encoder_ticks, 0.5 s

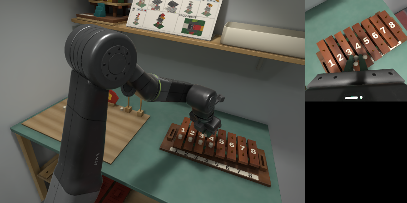R joints 21 26 85 -2 41 6, 564 -265 125, 43 -20 -88, -43 -90 0, 16. Torso joints 264. Base. Camera -81 -255 606, 80 30 -51, 40 -91 9
2289,2343,3016,2023,2513,2113,16,264,0,0,2048

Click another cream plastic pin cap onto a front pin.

2376,2395,2964,2068,2512,2020,0,264,0,0,2048
